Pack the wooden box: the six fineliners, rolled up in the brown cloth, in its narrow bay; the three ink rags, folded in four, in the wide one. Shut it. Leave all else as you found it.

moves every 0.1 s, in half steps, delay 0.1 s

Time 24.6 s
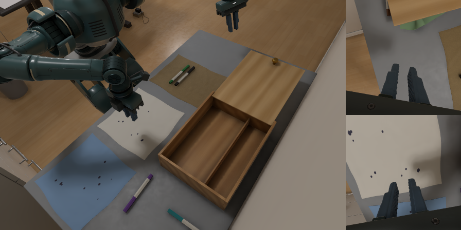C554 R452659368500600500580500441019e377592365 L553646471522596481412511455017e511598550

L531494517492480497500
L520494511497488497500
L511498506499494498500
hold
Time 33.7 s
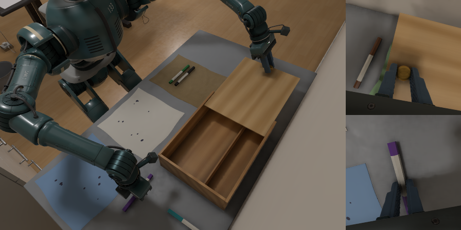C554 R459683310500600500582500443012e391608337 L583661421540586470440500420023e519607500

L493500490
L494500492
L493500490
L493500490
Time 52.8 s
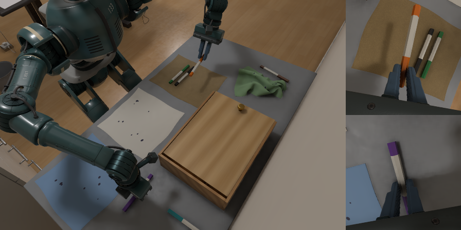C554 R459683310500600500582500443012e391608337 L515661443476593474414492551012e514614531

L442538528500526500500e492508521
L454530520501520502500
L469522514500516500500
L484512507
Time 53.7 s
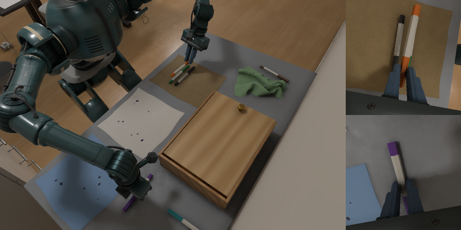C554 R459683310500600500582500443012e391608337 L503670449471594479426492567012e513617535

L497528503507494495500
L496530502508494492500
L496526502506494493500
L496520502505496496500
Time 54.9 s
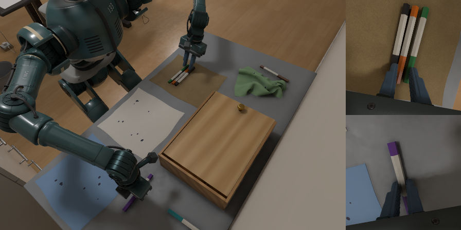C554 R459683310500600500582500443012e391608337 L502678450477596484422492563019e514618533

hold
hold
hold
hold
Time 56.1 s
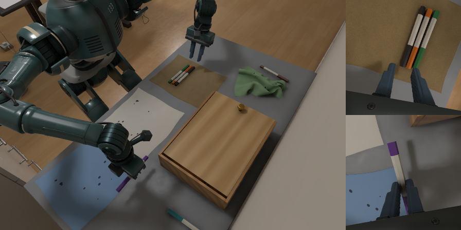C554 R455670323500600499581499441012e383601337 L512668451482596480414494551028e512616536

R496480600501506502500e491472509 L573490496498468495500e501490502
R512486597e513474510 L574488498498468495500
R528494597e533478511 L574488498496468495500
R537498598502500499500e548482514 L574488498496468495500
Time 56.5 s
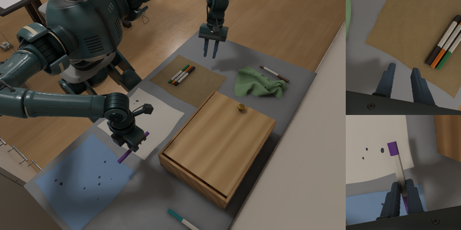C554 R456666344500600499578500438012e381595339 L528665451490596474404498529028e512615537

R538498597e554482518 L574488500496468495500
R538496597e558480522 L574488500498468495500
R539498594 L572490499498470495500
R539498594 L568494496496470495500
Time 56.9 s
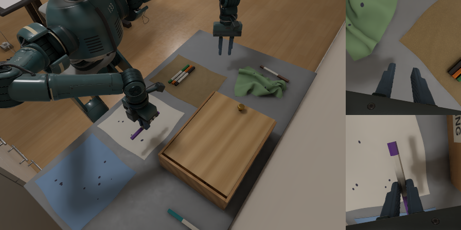C554 R464666365500600500578500438012e392591343 L544662450499596470400501506028e513614535

R539498594 L566498495497468497500
R538498595 L563502494497468499500
R538498595500500500500 L562504492497468499500
R539498594e568488551 L562506492497468497500
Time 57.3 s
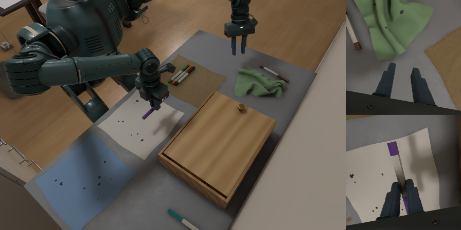C554 R472666386500600500578500438012e406589350 L558662449508595469402502482028e514614531

R539498594e566488556 L560506493497468497500
R540496596 L560504493497468499500
R538498595 L560504493496468500500
R538500595 L561506490495468498500
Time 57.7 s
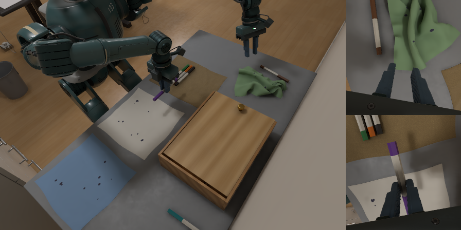C554 R480665407500600500579500438012e421587361 L572663447515594469409502459028e517614524

R539502592 L560506493497468497500
R544512590 L560508493497470499500
R547520586 L556514493497472499500
R544524575 L546526491499480498500
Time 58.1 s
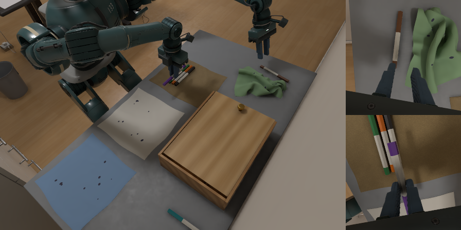C554 R489667427500600500578500438012e434589376 L585665446522593471421500439028e519615516

R537522560 L533534490499490498500
R528518544e524514549 L519536489
R520512530e516510537 L512530493
R509506516 L505518496
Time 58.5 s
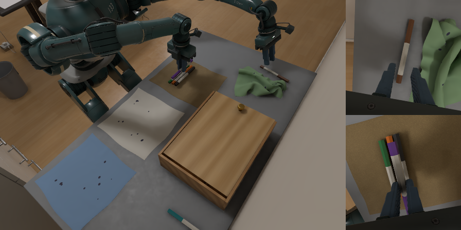C554 R496671439500600500579500438012e442594389 L591672444525593472425500433028e520618507

R502502505
hold
hold
R500506500 L501506502
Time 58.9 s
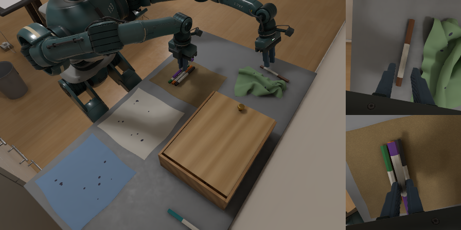C554 R497672441500600500579500438012e443595391 L591673443525593472425500433028e520619506

R500514500 L501514502
R500520500 L500522500
R500522500 L502524499500498500500
R500522500 L502524499
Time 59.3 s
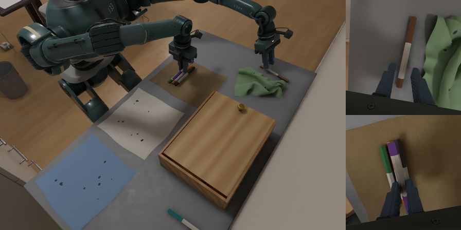C554 R497675441500600500579500438012e444596391 L591677443525593472426500433028e520620506

R499520498 L500524500
R501518497 L498522501
R502514499 L500514500
L500506500
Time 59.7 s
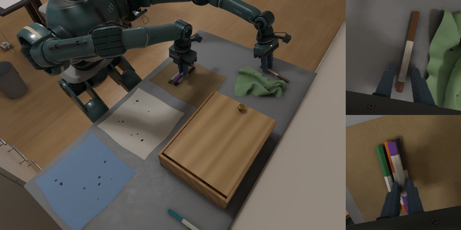C554 R497679441500600500579500438012e444599391 L592681443525593472426500433028e520622506

hold
hold
hold
R500500500498500501510 L500500500500500500495
R500500500498500501506
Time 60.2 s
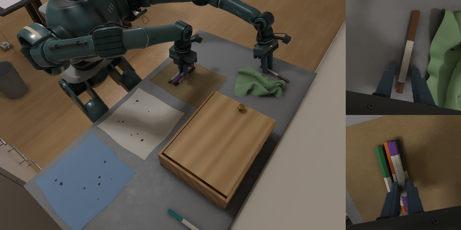C554 R497680441500600500579500438012e445599392 L592682443525593472426500433028e520623506

hold
L500500500500500500495
hold
L500500500500500500495
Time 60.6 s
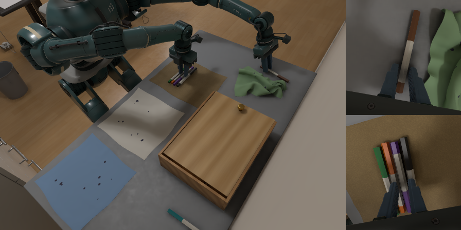C554 R497680441500600500579500438018e445599392 L592682443525593472426500433018e520623506

hold
L500500500500500500496
hold
L500500500500500500496
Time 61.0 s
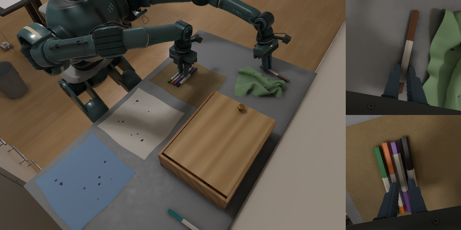C554 R497680441500600500579500438018e445599392 L592682443525593472426500433012e520623506

hold
hold
R500478500500502500510 L499484503
R498456495 L496464506
R488446473499504498500 L491444510500504500500
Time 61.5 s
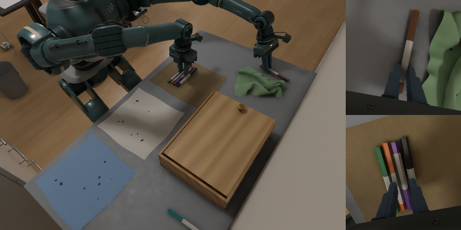C554 R497676441500600500578500437026e445598392 L591680444525593472426500433012e520622506

R477450449499510498500 L482436514500508500500e497466532
R468460427501514497500 L469442518500514500500e492464547
R461472412499516498500 L453454523501522502500e488474558
R458480405498518496500 L444466522499526503500e487486560
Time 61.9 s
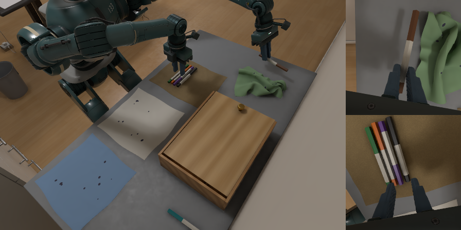C554 R492667428502600499573498432028e438590382 L586667447524593471421501439012e519616513

R460480404498518496500 L442468523499528503500e488494556
R460480404498518496500 L442468523501530502500e484494553
R458480405497518497500 L442470523500530500500
R457482403497520497500 L443476519500530500500
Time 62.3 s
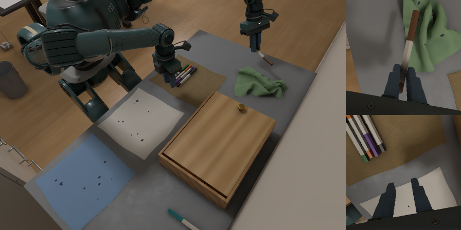C554 R483662407505600498563495422028e424584367 L574660452516593466410501457012e516613526

R460482404498520496500e428484451 L445484514501530502500
R465482402498522496500 L448492506501530502500
R475486404498522495500 L450498500499530503500
R487492401499528492500 L451504498499530503500
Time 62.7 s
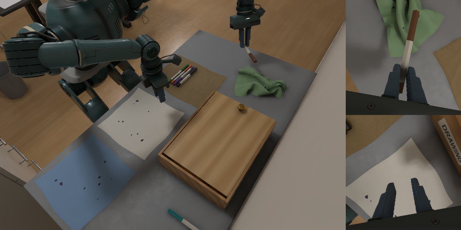C554 R475658386508600495550492414028e408581356 L562657455509593464402501479012e513613534

R497496399500532489500 L451504498500530500500
R500496397499534487500 L451502498500530500500
R502496396498536486500e456508480 L451502498501530502500
R501496399498536486500 L451504498501528502500
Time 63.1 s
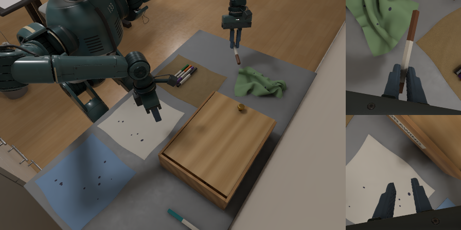C554 R474657364515599492527488404028e397583348 L551658454500593463400501501012e511614538

R502498396499534487500e462528473 L450504500500530500500
R500498397499534487500e468534473 L450502500498530501500
R500498397501534487500e472524482 L451502498499528503500
R502496396500534485500e476526485 L452504500501530502500
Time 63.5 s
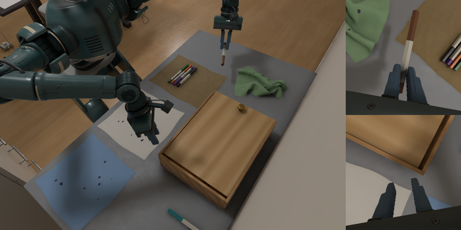C554 R474657342522597487500487401028e389588343 L540658454492593463403500523012e510615540

R500496395498534486500e481534482 L452502500500530500500
R500498395499536487500 L451502498500530500500
R505502397499536487500 L448504497500528500500
R520514406500532485500 L446512491501526502500
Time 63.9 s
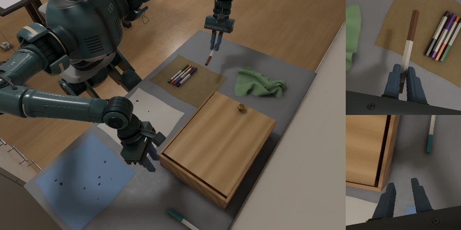C554 R475656319528594481473488404028e385594340 L530659454484593466410501544012e510616541

R533530411503530481500 L441520485501524502500
R543540415504530481500 L435526476500522500500
R548546422503528481500 L431532473500518500500
R545548439502522486500 L438530473498514501500
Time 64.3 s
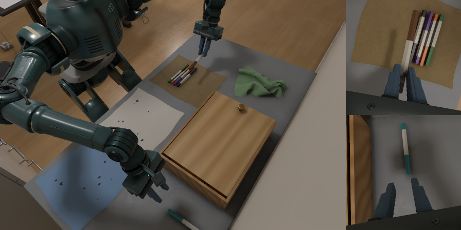C554 R482662300535591476451496413028e391601339 L516664450479593470419500559012e510617540

R535550456500514491500 L446526478498514501500e508496483
R526544475499506494500 L460518483501510502500e509496481
R517536488 L472512486500508500500
R509520496 L486506493
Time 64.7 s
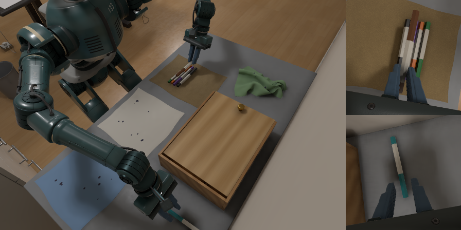C554 R489672291538589474443500418028e401610340 L506669446475593472425500566012e512617536

hold
hold
L500500500
hold
R501502502 L500504500
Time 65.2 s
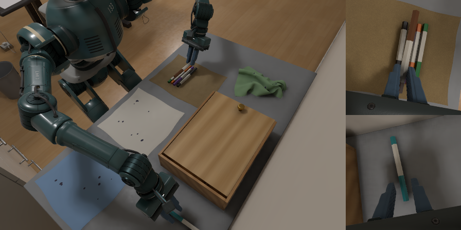C554 R490674291539588474443500418028e402612340 L504669445475593472426500567012e513617535

R501506502 L500508500
R503514501 L502514499
R503516501 L502518499
R503516501500498500500 L500520500
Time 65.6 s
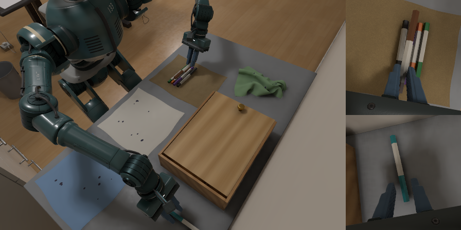C554 R490676291539588474443500418028e403613341 L505671445476593472425501567012e513618535

R501516502 L500520500
R503516501 L500518500500498500500
R503516501 L502518499
R503514501500498500500 L500516500
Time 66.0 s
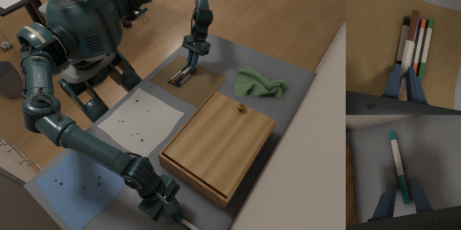C554 R490679291539588474444500417028e404615341 L505676445476593472425500566012e513619535

R500512500 L500514500
R500508500 L500510500
R501506502 L502508499
hold
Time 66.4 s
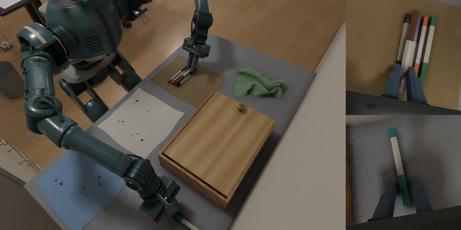C554 R490682292539588474444500417028e404616341 L505678445476593472425500566012e513620535

R500502500
hold
hold
R500500500500500500495 L498500501501500502510
L500500500501500502506
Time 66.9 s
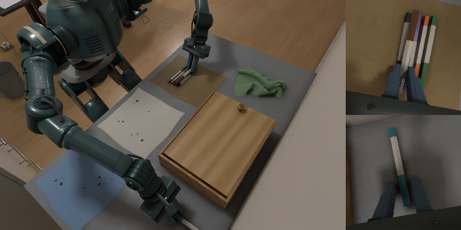C554 R491682292539588474444500417028e404616341 L505679445476593472425500566012e513620535

R500500500500500500495 L500500500
R500500500500500500495
hold
R500500500500500500495
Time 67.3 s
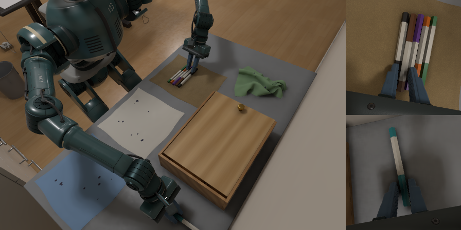C554 R491682292539588474444500417018e404616341 L505679445475593472425500566018e513620535

hold
R500500500500500500496
hold
R500500500500500500496
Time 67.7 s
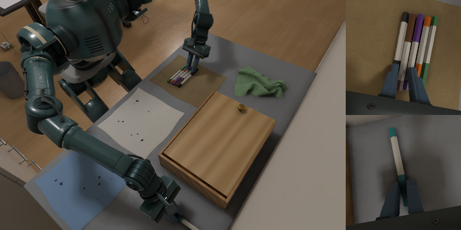C554 R491682292539588474444500417013e404616341 L505679445475593472425500566018e513620535

hold
hold
R498488501 L501478502
R495472502 L504456505500498500500
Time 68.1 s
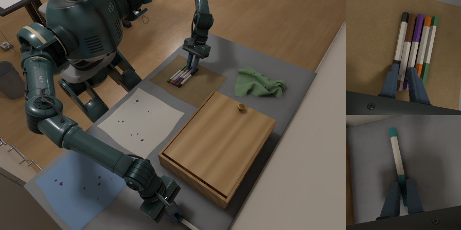C554 R491682292539588474444500417012e404616341 L505679445475593472425500566018e513620535

R489456505500498500500 L507448506502490499500
R485450506500496500500 L511454506506482499500
R480450513500494500500 L513466505509474500500
R470456522500490500500 L512478503510466502500
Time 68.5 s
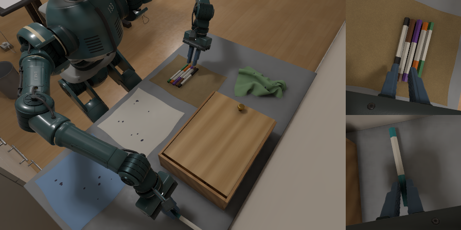C554 R488674292539588474445500416012e400611340 L506669446477593472420499560018e512617536

R464462527500484500500e443466490 L514484502512464501500e500484496
R458468529500482500500 L515486504512466501500e501482493
R457468532502482499500 L515486504512464501500
R458468534502480499500 L513488505512464501500
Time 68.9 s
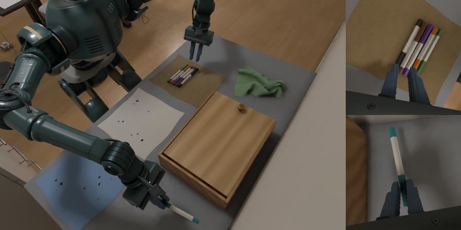C554 R481665298542588478454500411012e388604337 L509665447483595475408493538018e512614536

R458470534501480502500 L514488502513464501500
R458470534501482502500 L514486502513464501500
R460472533500482500500 L513486505512466501500
R464474533500480500500 L513486505512466501500
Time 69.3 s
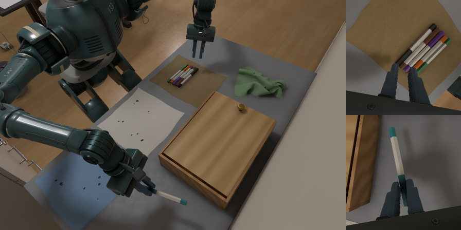C554 R472659305544588484467500406012e375602336 L512662448488597480401490511018e513612534

R476482535500478500500 L513486505512464501500
R486490537502478499500 L513486505512464501500
R493496538503480501500 L513488505511464500500
R497498538500480500500 L513490505509464500500
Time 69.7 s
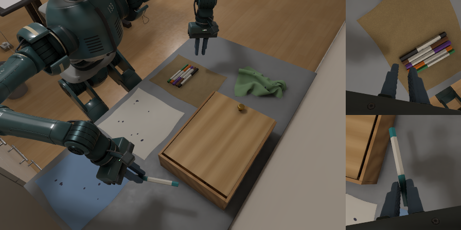C554 R466655312546588491482500402012e367603336 L515659449491599485402489484018e514610532

R497500538500478500500 L512492508507464501500
R498500540500478500500 L512494508506464499500e498490501
R498500540500478500500 L512496508506464499500e498490501
R497500538500478500500 L512496508506464499500e498490501
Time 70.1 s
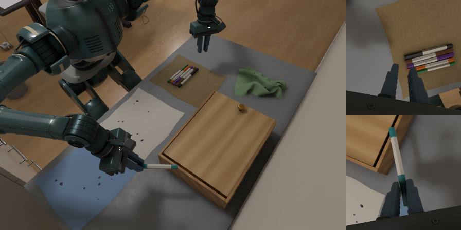C554 R465654321547588499498500400012e365603336 L518657450494599489410490457018e514609531

R497500538500478500500 L511496510504462500500
R498502540503478501500 L511494510504462498500
R497500538503478501500 L513496510506464499500
R499500538500478500500 L512496508506464499500
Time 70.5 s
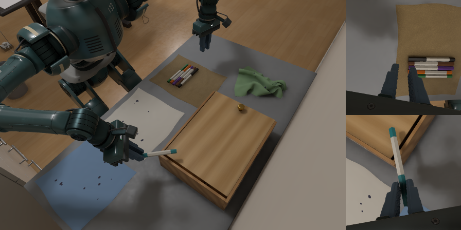C554 R465654329546588507515500401012e364604336 L520656452497600492426492433018e513607531

R497500538500480500500 L512494508506464499500
R498500540500480500500e503494501 L510494509504464500500
R498500540500478500500 L510496509504462500500
R497500538500478500500 L510496509505464498500
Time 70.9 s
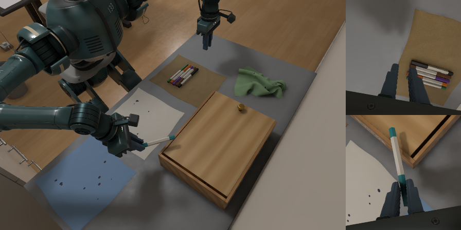C554 R464654338545588514530500405012e364604336 L523655454499600495447496416018e513606531

R498500534502480499500 L510496509505468498500
R497500528500484500500 L508496508504472500500
R498500521500488500500 L507498506503480501500
R500498515500492500500 L503498503502486499500
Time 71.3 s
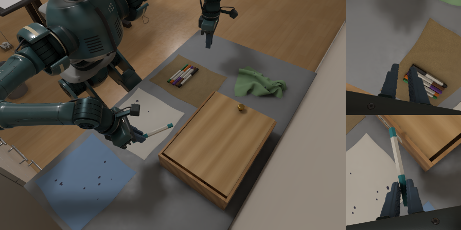C554 R463655345542588520544500410012e364604336 L525654456500600499469499405018e513606530

R500500509
L500500500500498500500
hold
hold
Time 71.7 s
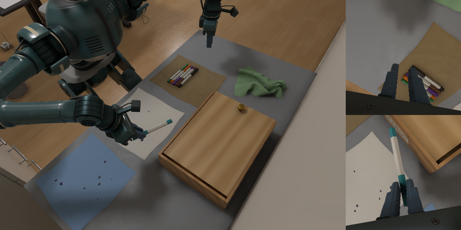C554 R463654347541588522547500412012e365604336 L526654456500600500476500403018e513606530

B499501500
B497506500
B494512499
B491518499
B488523498
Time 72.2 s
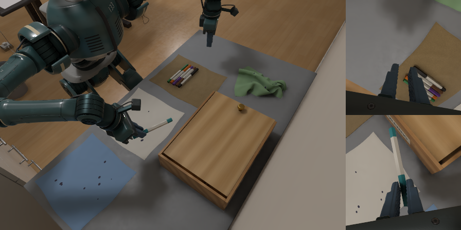C554 R464655350541588522547500412012e365604339 L526654459500600500475500403018e514606533

B486527498
B485531498
B483534498
B482535498
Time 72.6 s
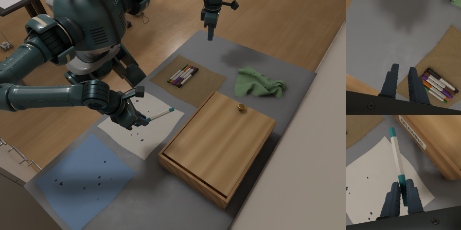C554 R465655362541588522546500411012e367604352 L528654471500600500475500403018e517606545

B482536498
B482535497
B483533497
B485530498
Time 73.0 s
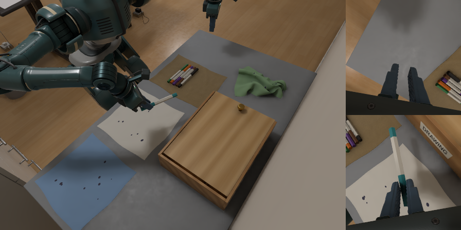C554 R468655378542588521545500411012e369604369 L532654487500600499474500403018e520606561

B487526499
B489521499
B492515499
B495510499
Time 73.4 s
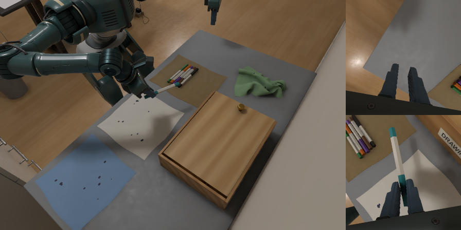C554 R470654391542589521545500411012e371604382 L534654499500600499474499404018e523606573

hold
hold
hold
hold
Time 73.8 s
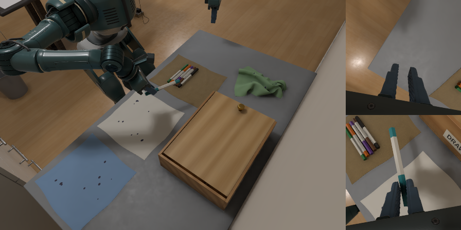C554 R470654394542588521545500411012e371604385 L535654501500600499474500404018e524606576

hold
R509504511500496500500 L496502500500494500510
R520510522500490500500 L490504498500486500500
R533514536500486500500 L488506497500478500500
